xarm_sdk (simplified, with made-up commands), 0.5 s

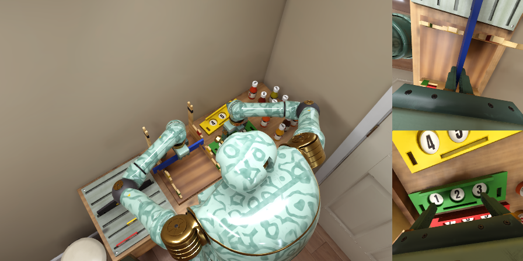R 408 -269 820, 0 0 -100, 0 -100 0, 104. L 418 41 921, -1 1 -100, 100 0 -1, 8. Base. Camera -114 298 2168, 41 -27 -87, -56 -83 -1
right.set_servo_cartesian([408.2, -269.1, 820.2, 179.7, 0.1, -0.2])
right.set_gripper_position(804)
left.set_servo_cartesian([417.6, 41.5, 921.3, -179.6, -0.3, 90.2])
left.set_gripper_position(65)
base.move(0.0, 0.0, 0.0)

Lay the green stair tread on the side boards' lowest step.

right.set_servo_cartesian([408.4, -269.3, 820.4, 179.8, 0.1, -0.2])
left.set_servo_cartesian([422.4, 12.2, 905.0, -180.0, 0.1, 90.2])
left.set_gripper_position(0)
base.move(-0.1, -0.2, 0.0)
